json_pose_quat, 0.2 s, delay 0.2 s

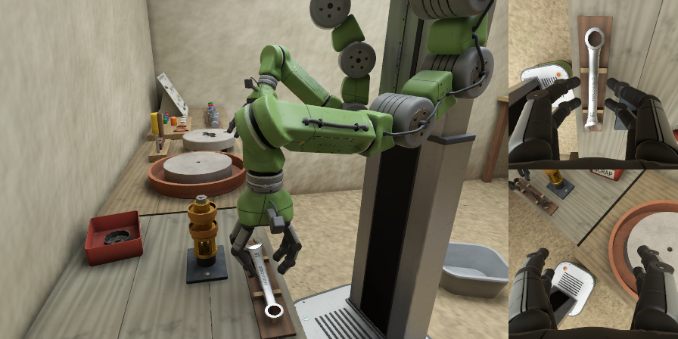R 328 -192 185, 46 35 -82, 50 -86 -9, 126, tips 18 -74 147, 18 74 147, -18 74 147, -18 -74 147. L 476 240 63, 0 0 -100, 98 -20 0, 38, tips 18 27 146, 18 -27 147, -18 -27 147, -18 27 146. Base. Camera 670 680 425, -35 -87 -36, -93 37 -1
{"right": {"position": [0.328, -0.192, 0.185], "rotation": [0.117, -0.925, -0.234, -0.276], "gripper": 0.126, "thumb": [0.018, -0.074, 0.147], "index": [0.018, 0.074, 0.147], "middle": [-0.018, 0.074, 0.147], "ring": [-0.018, -0.074, 0.147]}, "left": {"position": [0.476, 0.240, 0.063], "rotation": [0.000, 0.776, 0.631, -0.001], "gripper": 0.038, "thumb": [0.018, 0.027, 0.146], "index": [0.018, -0.027, 0.147], "middle": [-0.018, -0.027, 0.147], "ring": [-0.018, 0.027, 0.146]}, "base": [0.000, 0.000, 0.000]}

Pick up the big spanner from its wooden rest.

{"left": {"position": [0.475, 0.230, 0.043], "gripper": 0.031, "thumb": [0.018, 0.025, 0.146], "index": [0.018, -0.024, 0.147], "middle": [-0.018, -0.024, 0.147], "ring": [-0.018, 0.024, 0.146]}}
